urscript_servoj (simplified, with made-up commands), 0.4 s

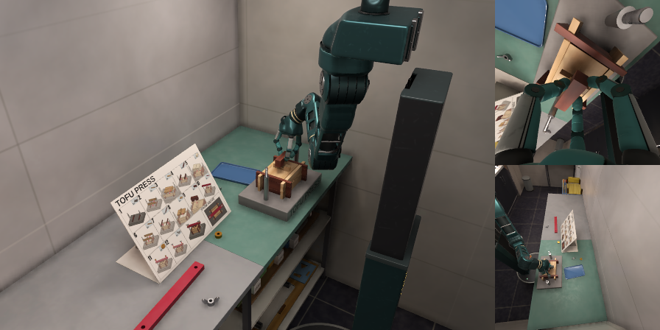R joints 63 22 92 41 -93 134, 358 -335 174, 8 15 -99, -100 6 -7, 31, tips 0 -22 154, 23 13 155, -21 12 155. Torso joints 835. Base. Camera -171 987 1001, 40 -75 -53, -89 -47 -1
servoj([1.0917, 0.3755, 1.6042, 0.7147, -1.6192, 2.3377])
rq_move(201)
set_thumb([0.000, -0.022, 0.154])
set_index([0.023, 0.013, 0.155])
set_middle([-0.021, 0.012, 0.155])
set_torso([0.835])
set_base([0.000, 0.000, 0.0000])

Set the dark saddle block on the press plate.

servoj([1.1015, 0.3580, 1.5653, 0.7313, -1.5728, 2.2922])
rq_move(226)
set_thumb([0.000, 0.009, 0.137])
set_index([0.011, 0.006, 0.151])
set_middle([-0.002, 0.001, 0.145])
